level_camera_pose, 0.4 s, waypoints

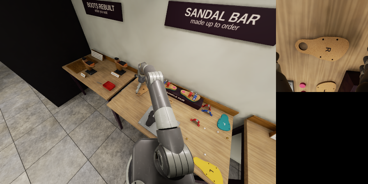R 50 808 777, 0 100 0, 53 0 85, 152, tips 0 -119 156, 30 118 160, 0 119 160, -30 119 160. Base. Camera 1701, 0 76 65, 100 0 0
R513702444500600500553500585152t500500500i500500500m500500500r500500500 B500500500

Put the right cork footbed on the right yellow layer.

R513714444500600500553500585152i500499500m500499500r500499500
